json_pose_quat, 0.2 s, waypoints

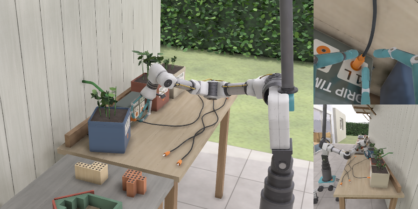R 773 -135 894, 38 0 -93, 12 99 5, 32, tips 0 -22 200, 20 11 200, -19 11 200. Base. Camera 123 1872 1871, 24 -89 -39, -96 -27 1
{"arm": {"position": [0.773, -0.135, 0.894], "rotation": [0.191, 0.065, 0.979, 0.015], "gripper": 0.032, "thumb": [0.000, -0.022, 0.200], "index": [0.020, 0.011, 0.200], "middle": [-0.019, 0.011, 0.200]}, "base": [0.000, 0.000, 0.000]}

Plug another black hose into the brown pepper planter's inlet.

{"arm": {"position": [0.738, -0.168, 0.926], "rotation": [0.192, 0.104, 0.976, 0.004], "index": [0.019, 0.011, 0.200]}}
